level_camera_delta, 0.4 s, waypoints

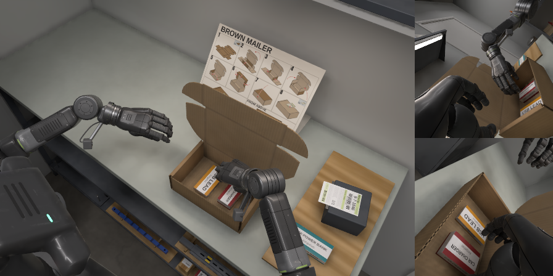R 86 905 517, 15 95 26, -81 -3 59, 70, tips 15 4 125, 21 89 126, 4 89 126, -13 90 122, -27 89 109. L -130 795 613, 62 77 12, -74 54 40, 32, tips 15 -23 124, 21 -70 126, 4 -71 125, -13 -71 121, -27 -73 110. Base. Camera 1832, 1 79 61, 100 -1 0

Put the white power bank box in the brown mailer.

R576446441501526499501t500500500i500500500m500500500r500500500l500502499 L500500500500500500499t500500500i500500500m500500500r500500500l500500500 B500500500
